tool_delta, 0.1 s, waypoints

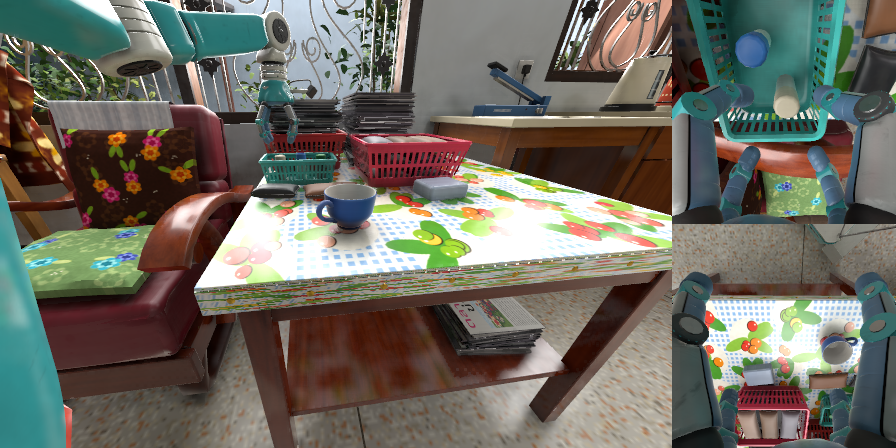R 202 -149 178, 0 100 0, -79 0 61, 126, tips 0 -73 123, 72 0 123, 0 72 123, -72 0 123. L -147 59 626, -1 100 -1, 78 0 -62, 64, tips 0 39 123, 39 0 123, 0 -39 123, -39 0 123. Camera 179, 0 45 90, 100 0 0

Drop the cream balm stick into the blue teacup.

R500500500500500500500 L499500503499501499498t500498500i498500500m500502500r502500500
